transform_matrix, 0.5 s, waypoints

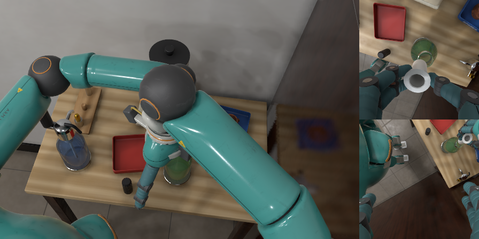R 292 -113 533, -1 -1 -100, 100 -6 -1, 126, tips 0 -75 146, 12 74 147, -12 74 147. L 488 -20 284, 0 0 -100, 67 -74 0, 19, tips 0 18 144, 12 -18 146, -12 -18 146. Base. Camera 62 -255 1142, 47 25 -85, 53 -85 4
right matrix: 0.060 0.998 -0.007 0.292 0.998 -0.060 -0.005 -0.113 -0.005 -0.007 -1.000 0.533; gripper: 0.126; thumb: 0.000 -0.075 0.146; index: 0.012 0.074 0.147; middle: -0.012 0.074 0.147
left matrix: 0.745 0.667 -0.004 0.488 0.667 -0.745 0.003 -0.020 -0.001 -0.005 -1.000 0.284; gripper: 0.019; thumb: 0.000 0.018 0.144; index: 0.012 -0.018 0.146; middle: -0.012 -0.018 0.146
base: 0.000 0.000 0.000

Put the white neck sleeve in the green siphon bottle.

right matrix: 0.061 0.998 -0.008 0.289 0.998 -0.061 -0.005 -0.118 -0.005 -0.007 -1.000 0.529
left matrix: 0.744 0.668 -0.001 0.482 0.668 -0.744 -0.001 -0.048 -0.001 0.000 -1.000 0.284; gripper: 0.004; thumb: 0.000 0.008 0.141; index: 0.012 -0.009 0.144; middle: -0.012 -0.009 0.144
